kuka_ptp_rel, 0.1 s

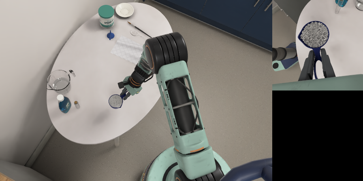R joints 45 61 -4 104 55 42 20, 429 -268 124, 24 47 -85, 89 -46 0, 16. Torso joints 293. Camera 244 122 1267, 11 -37 -92, -89 -44 7

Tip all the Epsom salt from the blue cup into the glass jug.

PTP_REL {A1 -1.44, A2 -0.41, A3 0.06, A4 -1.28, A5 1.43, A6 -0.50, A7 3.84}
GRIP(0.0)
